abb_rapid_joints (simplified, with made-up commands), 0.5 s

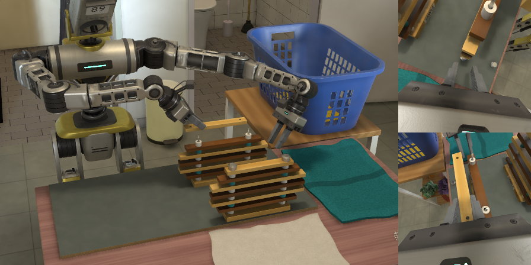R joints 91 -11 -86 71 -83 49 -10, 398 286 214, 0 71 -70, 100 -1 0, 27. L joints 70 69 -63 42 -70 100 -104, 436 540 121, 11 -52 -85, -98 -20 0, 31. Torso joints 438. Base. Camera 1993 -218 1112, -83 26 -49, 30 95 1
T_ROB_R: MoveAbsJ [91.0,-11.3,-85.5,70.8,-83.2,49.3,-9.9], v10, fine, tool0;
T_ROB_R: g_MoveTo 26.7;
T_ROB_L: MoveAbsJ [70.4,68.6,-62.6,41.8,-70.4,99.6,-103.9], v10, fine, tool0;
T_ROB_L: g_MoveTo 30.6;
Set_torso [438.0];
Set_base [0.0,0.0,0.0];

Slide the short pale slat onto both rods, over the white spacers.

T_ROB_R: MoveAbsJ [90.8,-15.7,-83.0,60.4,-79.9,52.1,-17.8], v100, fine, tool0;
T_ROB_R: g_MoveTo 17.7;
T_ROB_L: MoveAbsJ [61.1,67.1,-62.7,42.8,-66.8,91.1,-106.4], v150, fine, tool0;
